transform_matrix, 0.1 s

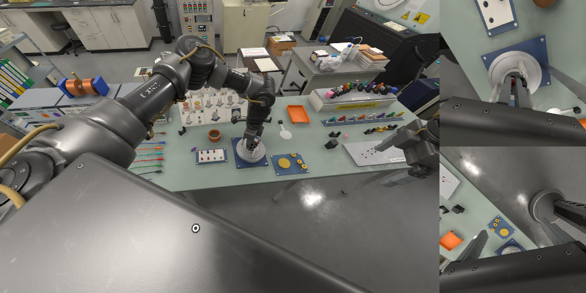R 480 -311 1181, 0 0 -100, -100 0 0, 110. L 562 75 968, 0 0 -100, 100 0 0, 9. Base. Camera 115 29 1547, 51 23 -82, 41 -91 0
right matrix: 0.002 -1.000 0.003 0.480 -1.000 -0.002 0.000 -0.311 0.000 -0.003 -1.000 1.181; gripper: 0.110
left matrix: -0.001 1.000 0.003 0.562 1.000 0.001 0.000 0.075 0.000 0.003 -1.000 0.968; gripper: 0.009
base: 0.000 0.000 0.000

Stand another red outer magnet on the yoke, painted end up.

right matrix: 0.002 -1.000 0.003 0.480 -1.000 -0.002 0.000 -0.310 0.000 -0.003 -1.000 1.181
left matrix: -0.002 1.000 0.002 0.562 1.000 0.002 -0.001 0.076 -0.001 0.002 -1.000 0.963; gripper: 0.006
